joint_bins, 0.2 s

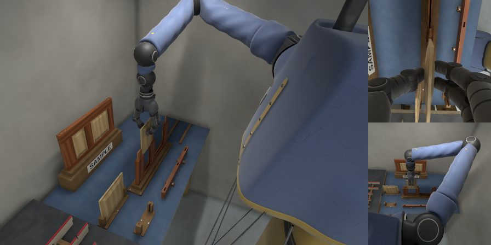R joints 103 36 -117 124 -69 -1 -3, 600 -154 328, -2 0 -100, -100 4 1, 9, tips 0 -17 176, 15 14 178, -15 15 178. Torso joints 931. Base. Camera 246 601 972, 19 -80 -58, -95 -30 11

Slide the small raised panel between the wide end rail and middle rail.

120 127 126 124 131 120 125 0 128 128 128 128 128 128 128 128 128 128 128 128 128
